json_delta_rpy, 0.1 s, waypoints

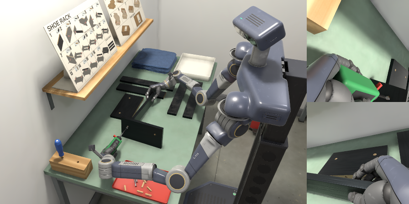R 566 -279 47, 7 83 -55, 100 -5 4, 9, tips 17 36 124, 25 60 125, 3 60 124, -13 60 121, -26 60 109. L 600 195 100, -8 -99 -10, -68 -2 73, 35, tips 17 -21 124, 23 -72 126, 5 -70 125, -13 -65 122, -28 -67 109. Base. Camera 131 1002 1093, 24 -75 -62, -95 -31 0

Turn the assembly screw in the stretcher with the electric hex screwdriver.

{"right": {"position": {"x": -2.6, "y": 6.6, "z": -12.9}, "rotation": {"roll": 0.1, "pitch": 1.3, "yaw": 0.5}, "grip": 0.00, "thumb": {"thumb_x": 5.5, "thumb_y": 48.1, "thumb_z": -32.0}, "index": {"index_x": -5.5, "index_y": -23.6, "index_z": -10.8}, "middle": {"middle_x": 1.2, "middle_y": -13.7, "middle_z": -6.3}, "ring": {"ring_x": 0.5, "ring_y": -5.8, "ring_z": -1.8}, "little": {"little_x": -0.3, "little_y": -2.5, "little_z": -0.2}}, "left": {"position": {"x": -1.4, "y": -11.4, "z": 0.1}, "rotation": {"roll": -0.2, "pitch": -1.5, "yaw": -0.1}, "grip": 0.21, "thumb": {"thumb_x": -5.5, "thumb_y": -46.5, "thumb_z": -21.4}, "index": {"index_x": -3.0, "index_y": 33.0, "index_z": -12.0}, "middle": {"middle_x": 0.3, "middle_y": 16.6, "middle_z": -6.4}, "ring": {"ring_x": 1.0, "ring_y": 6.0, "ring_z": -2.0}, "little": {"little_x": 0.1, "little_y": 0.1, "little_z": 0.0}}, "base": {"forward": -0.5, "left": -0.3, "turn_left": 0.0}}
